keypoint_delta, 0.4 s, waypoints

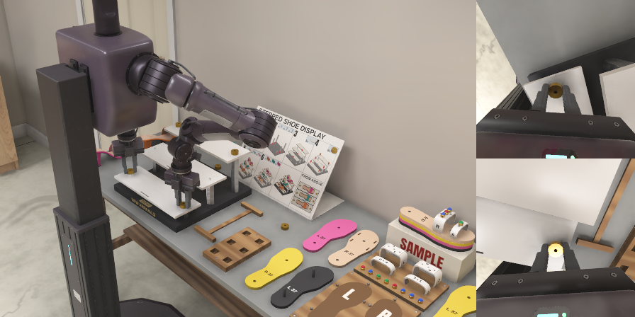R -179 1026 1576, 1 100 0, 89 -1 -45, 25. L -401 1026 1806, 0 100 0, 94 0 33, 25. Base. Camera 1106, 0 48 88, 100 -1 0

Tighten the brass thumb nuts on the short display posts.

R500500501532501510466501484 L500500499488501467515501533 B500500500
